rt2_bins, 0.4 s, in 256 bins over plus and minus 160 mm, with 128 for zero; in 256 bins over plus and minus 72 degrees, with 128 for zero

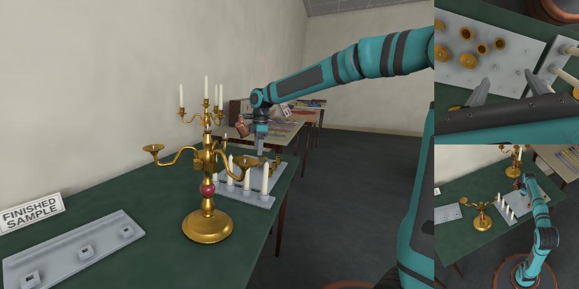R 635 -49 143, 1 0 -100, -79 61 0, 75. Base. Camera 67 605 411, 77 -58 -28, -60 -80 1

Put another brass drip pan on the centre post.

0 169 76 97 128 129 126 82 128 128 128
